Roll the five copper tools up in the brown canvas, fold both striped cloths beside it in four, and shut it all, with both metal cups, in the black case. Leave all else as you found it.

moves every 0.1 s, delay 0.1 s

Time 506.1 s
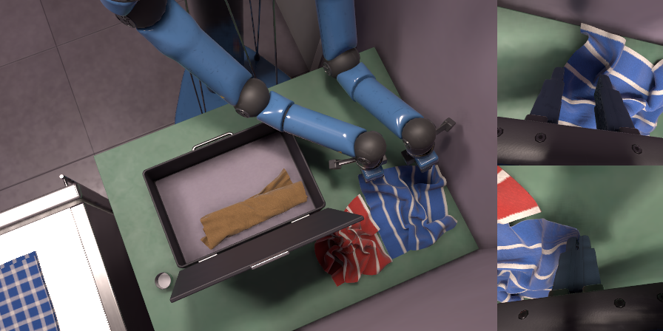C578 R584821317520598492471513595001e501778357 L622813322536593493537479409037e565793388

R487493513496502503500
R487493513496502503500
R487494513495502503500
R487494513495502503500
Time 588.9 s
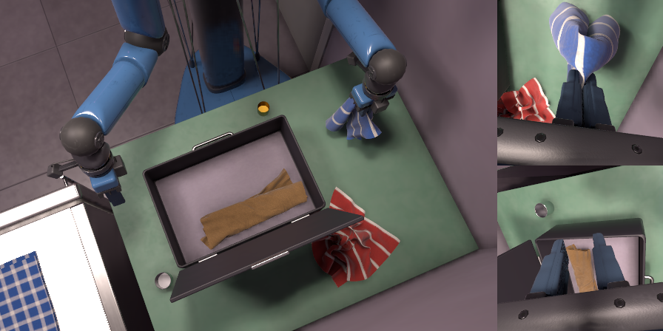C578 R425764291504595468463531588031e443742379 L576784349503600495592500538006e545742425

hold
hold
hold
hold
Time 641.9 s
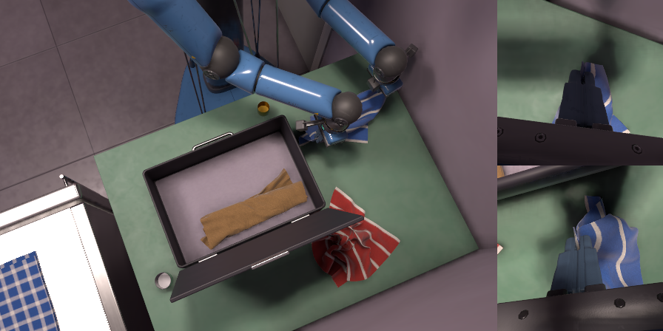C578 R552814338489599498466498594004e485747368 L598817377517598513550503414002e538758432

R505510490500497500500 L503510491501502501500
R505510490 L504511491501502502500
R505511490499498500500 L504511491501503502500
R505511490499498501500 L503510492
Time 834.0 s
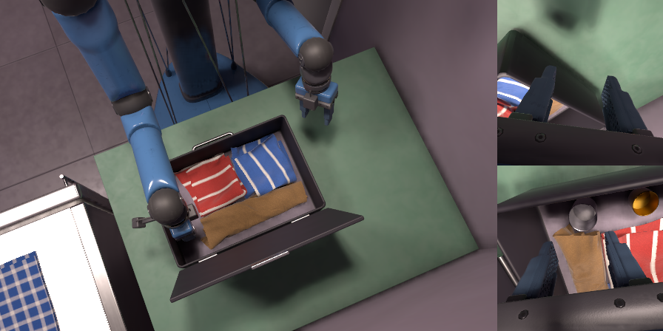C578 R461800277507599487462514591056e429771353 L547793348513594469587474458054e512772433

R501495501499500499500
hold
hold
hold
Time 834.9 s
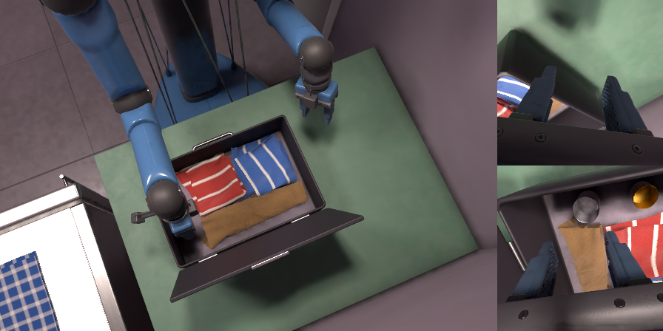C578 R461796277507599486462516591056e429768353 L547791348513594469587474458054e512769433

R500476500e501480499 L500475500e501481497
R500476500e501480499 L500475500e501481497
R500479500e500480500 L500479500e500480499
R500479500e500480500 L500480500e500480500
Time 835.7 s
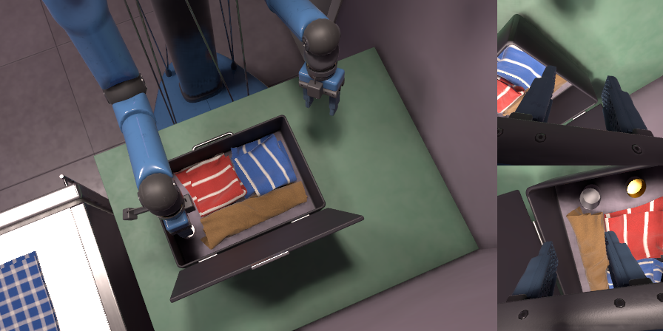C578 R461777277507599486462516591056e429750352 L547771348513594469587474458054e513751432

R500480500e500480501 L500480500e500480500
R500481500e500480501 L500481500e499480501
R500486500e499481503 L500486500e498479503
R500493501e499487503 L500493501e498485504
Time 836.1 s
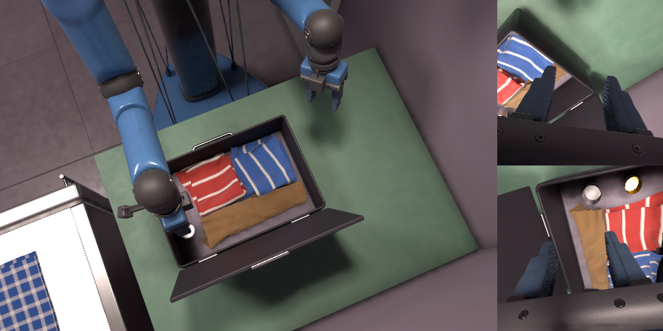C578 R461768277507599486462516591056e429741353 L547763347513594469587474458054e512742433

hold
R500499500
hold
hold
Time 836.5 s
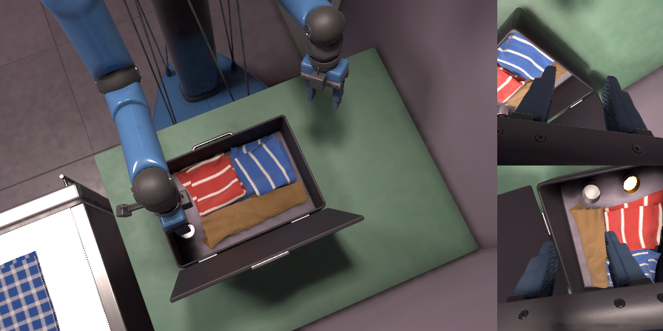C578 R461767277507599486462516591056e428740353 L547762348513594469587474458054e512741433

hold
B500504500
B500514500
B499527500
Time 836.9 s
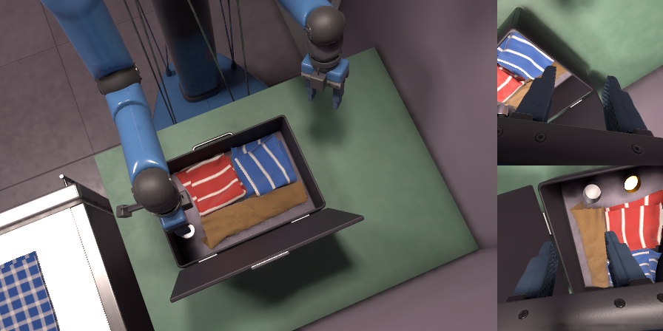C578 R462767277508599486462516591056e431740354 L548762348514594469587473458054e514741434

B499537500
B499543500
B500542500
B500535500
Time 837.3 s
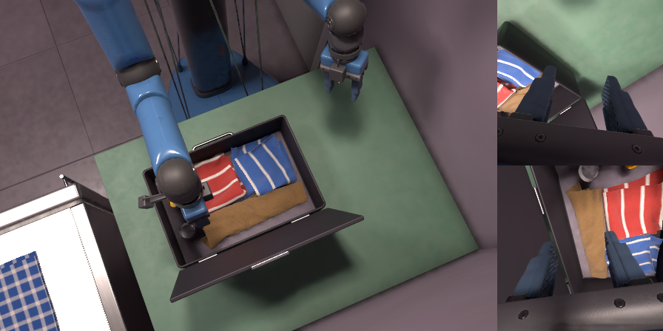C578 R478767284507599486462516591056e447740361 L564762355513594469587474458054e531741441

B499523500
B499510500
hold
hold
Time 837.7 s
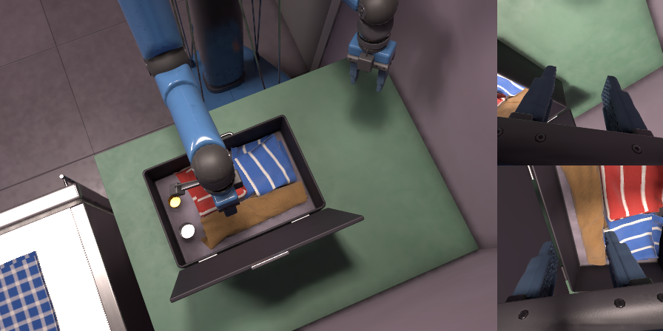C578 R487767288507599486462515591056e453740363 L573762358513594468587474458054e537741444

L498499499
hold
hold
hold
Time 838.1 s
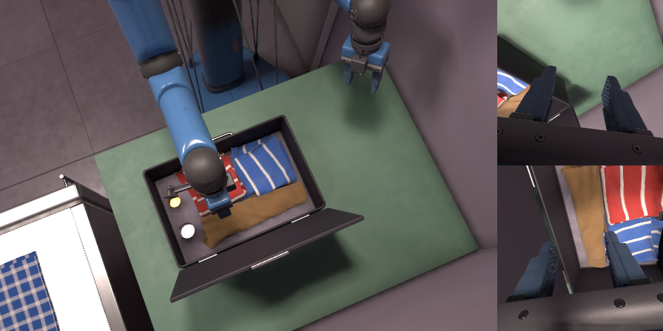C578 R485767287508599486462516591056e453740363 L571762358513594469587474458054e536741443

hold
hold
hold
R505483496495500498497
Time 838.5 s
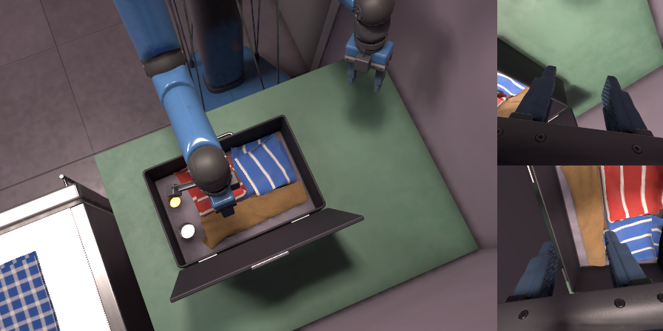C578 R486767287507599486462516591056e453740363 L571762358513594469587474458054e537741443

R513465492490500497495
R515458491489500496500
R514459491489500496500
R514459490489500496500
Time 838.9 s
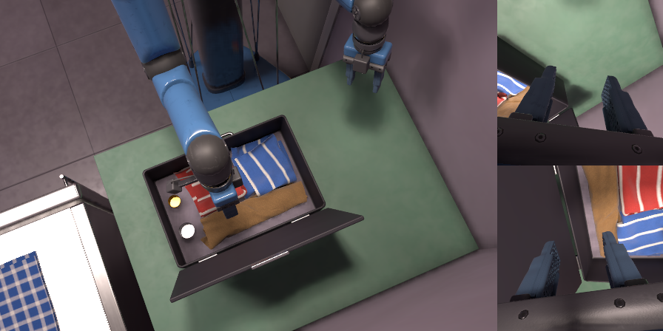C578 R490753284512595473464530588051e455739361 L571762358513594469587474458054e537741443

R513461489489500496496
R512465486491500496500
R513470483495500497500
R513472482496500498500
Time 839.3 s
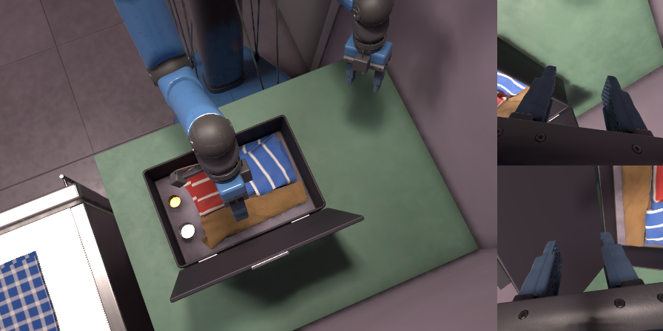C578 R496736278517590459466544583047e460736354 L571762358513594469587474458054e537741443

R514472482496500499500
R513472482496500499500
R512475482496500498497
R510486483498500499500
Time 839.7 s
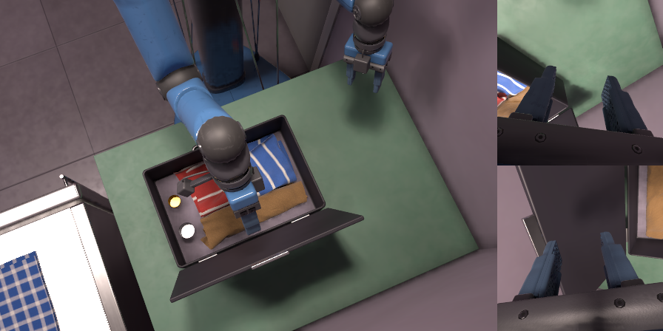C578 R502724270519587454467550580047e466731344 L571762358513594469587474458054e537741443

R508498483501500501500
R507504482503500501500
R507505482503500501500
R508504482502500501500
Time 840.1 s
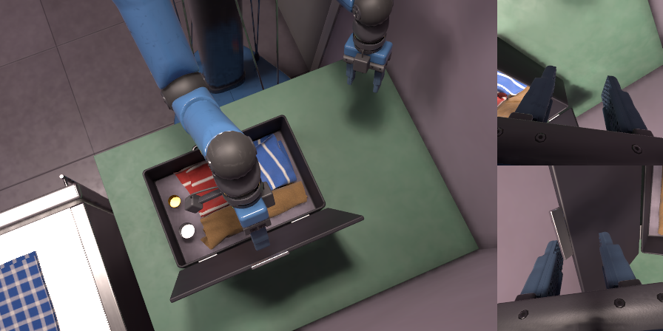C578 R506723262519588456466548581044e468727338 L571762358513594469587474458054e537741443

R507504484502500501500
R504502490
hold
hold
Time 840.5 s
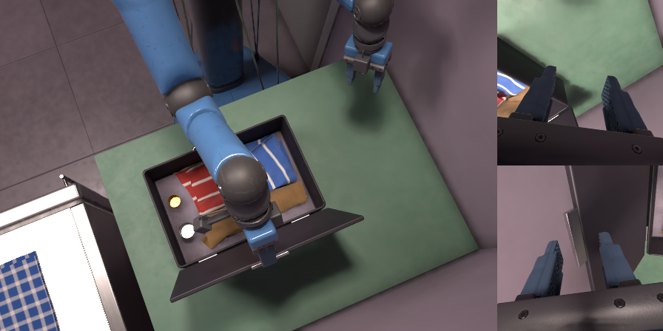C578 R509725256517589458466545582044e470724335 L571762358513594469587474458054e537741443

hold
hold
hold
hold
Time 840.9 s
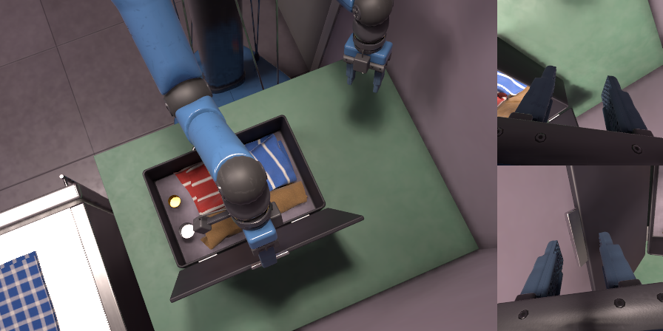C578 R508725257518589458466546582044e470724335 L571762358513594469587474458054e537741443

R501500500
hold
hold
hold
R501506497
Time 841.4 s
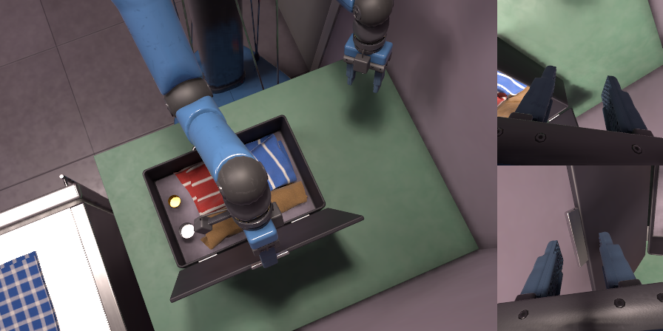C578 R509725257518589458466545582044e470724335 L571762358513594469587474458054e537741443

R502513494
R503516493
R503515493
R503514494
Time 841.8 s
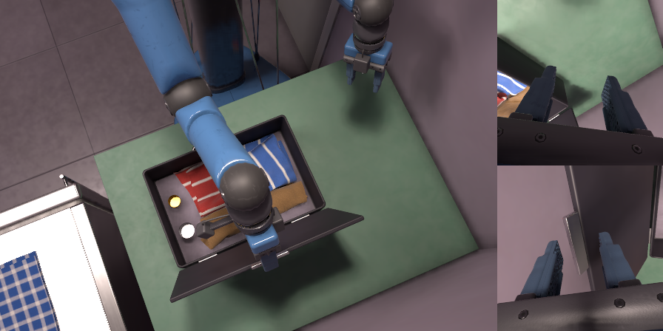C578 R510730254517589458466545582044e469725336 L571762358513594469587474458054e537741443

R502513495
R500510500
R497505505499500499500
R496500510498500499500
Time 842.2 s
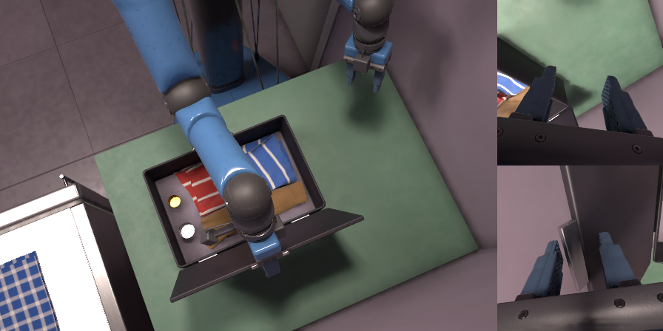C578 R510735253518589458466546582044e468726338 L571762358513594469587474458054e537741443

R495497512498500499500
R494498514498500499500
R494498515498500499500
R493498517498500499500
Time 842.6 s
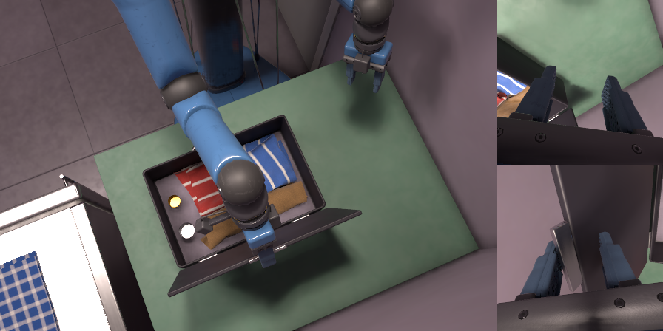C578 R508735258519587455467549581044e466730343 L571762358513594469587474458054e537741443

R493499518498500499500
R493499518498500499500
R492500518498500499500
R492500519497500499500
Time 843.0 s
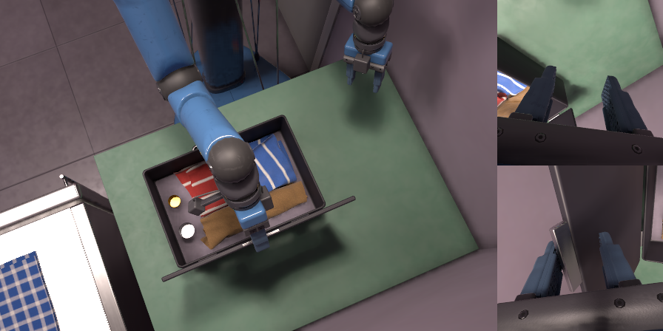C578 R505734266521585452468553579044e462734350 L571762358513594469587474458054e537741443

R492501520497500499500
R491502522497500499500
R490503524497500499500
R490504525497500498500
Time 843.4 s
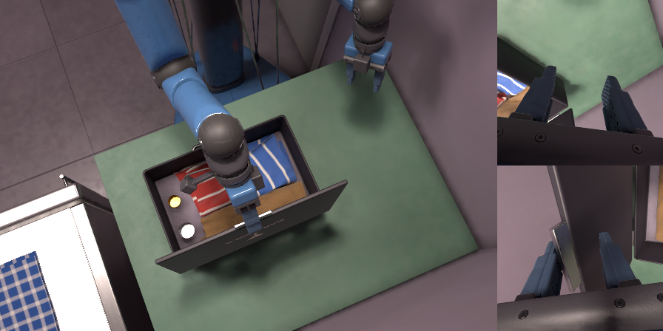C578 R501734275522582447468557576044e457739361 L571762358513594469587474458054e537741443

R490505525496500498500
R490507524496500499500
R490507524496500499500
R490508524496500498500
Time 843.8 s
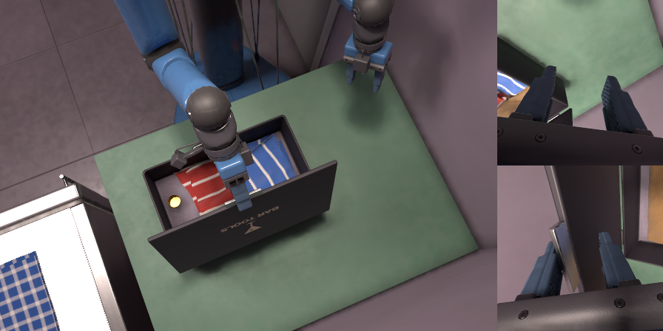C578 R496737286524578442470562572044e450742375 L571762358513594469587474458054e537741443

R490510524496500498500
R490511523497500498500
R490511522497500498500
R491512522496500499500
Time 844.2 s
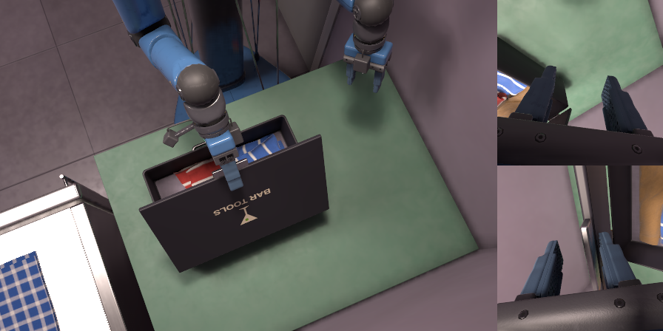C578 R492741297526574438472567569044e440743391 L571762358513594469587474458054e537741443

R491514522496500499500
R491515521497500499500
R492515520497500499500
R493515518497500498500
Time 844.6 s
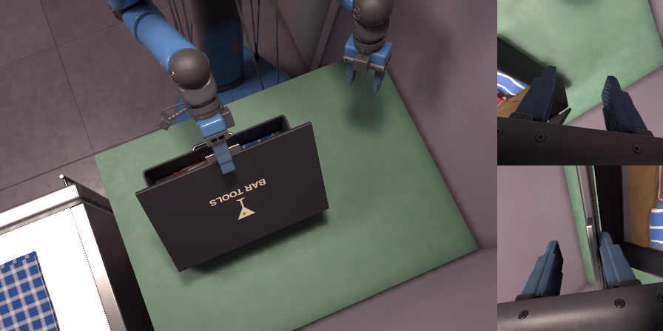C578 R488748306527570434473571565044e428739406 L571762358513594469587474458054e537741443

R493515517497500498500
R493516517497500499500
R493518517497500499500
R493520517497500499500
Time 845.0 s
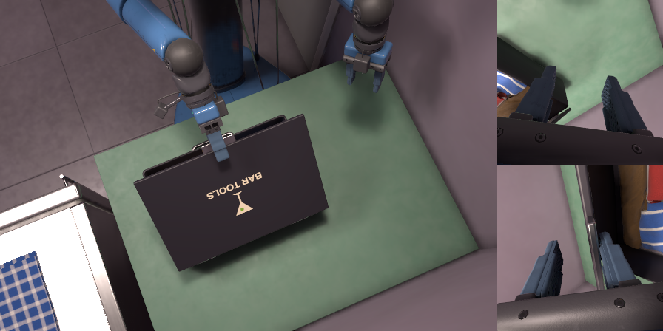C578 R485755314529566431475575561044e418733416 L571762358513594469587474458054e537741443

R493521517497500499500
R493521516497500498500
R494522515
R495523514499500499500
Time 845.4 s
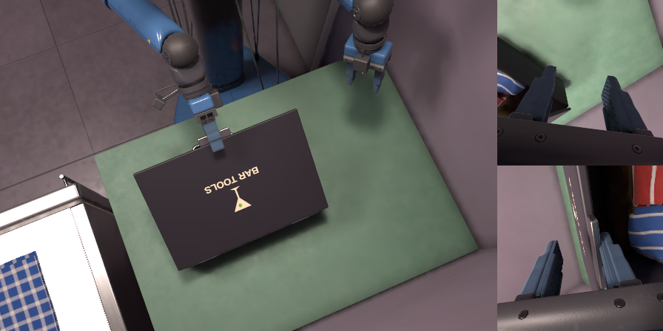C578 R482764322530563428476578558044e407727421 L571762358513594469587474458054e537741443

R495524513
R495524512499500500500
R495524511
R496525510
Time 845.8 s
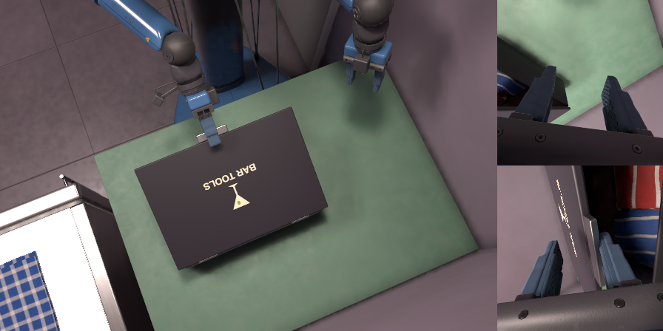C578 R479775327530561427477579557044e400724419 L571762358513594469587474458054e537741443

R496525509
R497524508
R498522507
R499520505
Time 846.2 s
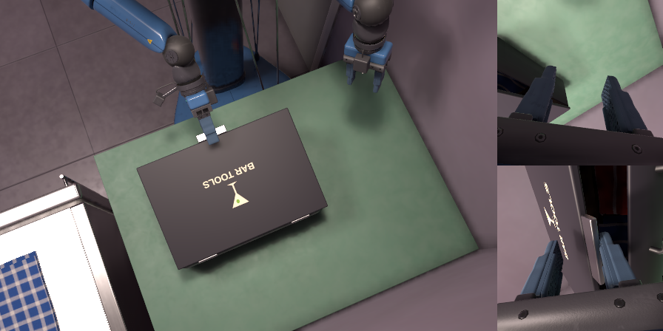C578 R478787331530561427477579557044e397724415 L571762358513594469587474458054e537741443

R499519504
R499517503
R499516503
R499515503
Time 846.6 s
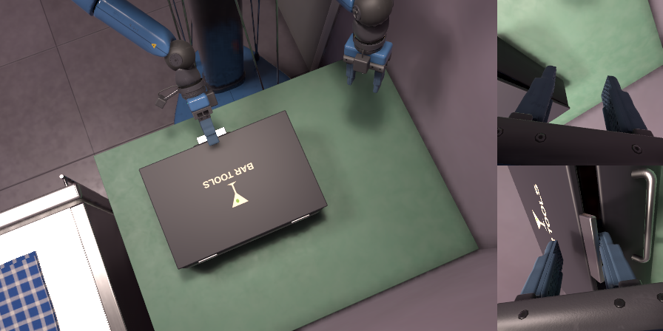C578 R477795332530561427477579557044e397725412 L571762358513594469587474458054e537741443

R499513502
R499511501
R500510501
R500509501
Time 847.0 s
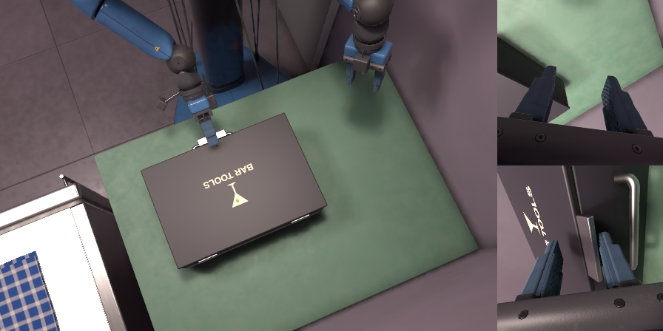C578 R477801333530561427477579557044e398726410 L571762358513594469587474458054e537741443

R500507501
R500503500
hold
hold
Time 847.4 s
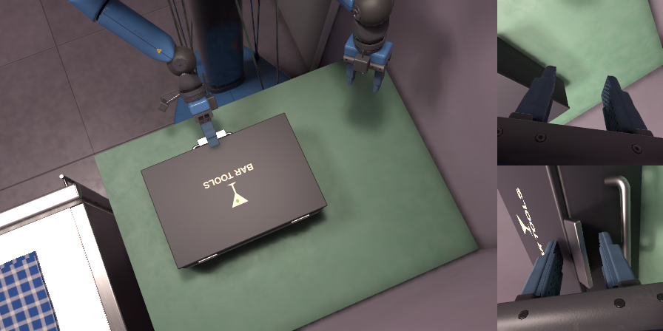C578 R477803333530561427477579557044e399727409 L571762358513594469587474458054e537741443

hold
R498496506502500501500 L500500500500500500504
R495491511504500502503 L500500500500500500509
R494490512504500502500
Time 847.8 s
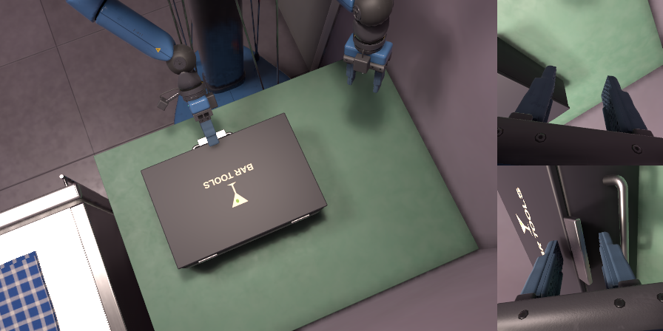C578 R476801336529564429476577559044e395725408 L571762358513594469587474458054e537741443

R494490512504500502500 L500500500500500500513
R495490512504500501500
R495489512505500502508 L500499500500500500505
R497485506507500503500
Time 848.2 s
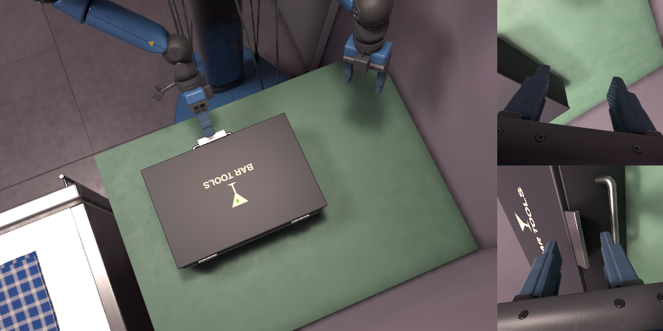C578 R474797341528569434474572564055e388722402 L571762358513594469587474458072e536741443

R500482500509500504508 L500500500500500500504
R502479499510500504500
R502478499510500504508 L501500501500500500504
R501479498510500504500
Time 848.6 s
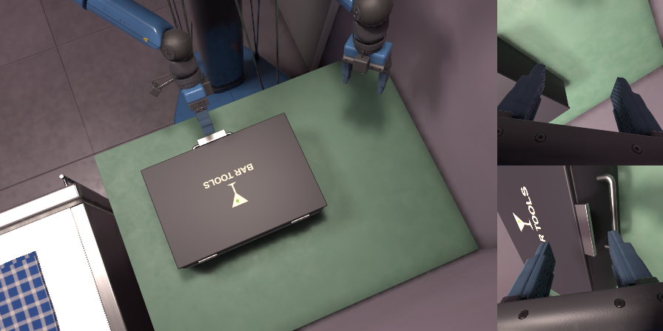C578 R474788341523580445470560574071e396722417 L571762358513594469587474458080e537741443

R501479497510500504508 L500500499500500500505
R502479495509499504500
R503479493507499503508 L499499500500500500504
R503479493506500503500
